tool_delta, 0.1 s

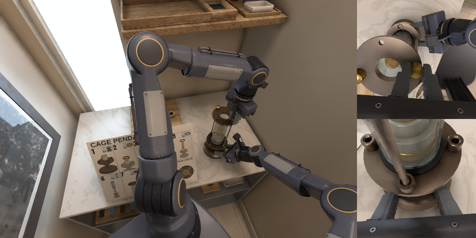R 220 774 438, -48 70 52, 73 0 68, 50. L 221 514 429, 0 100 0, 40 0 -92, 17. Base. Head 54 50. Camera 1541, 0 77 64, 100 0 0

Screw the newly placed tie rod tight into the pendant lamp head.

R494499505500499500500 L500500500500501500515 B500500500 E499500
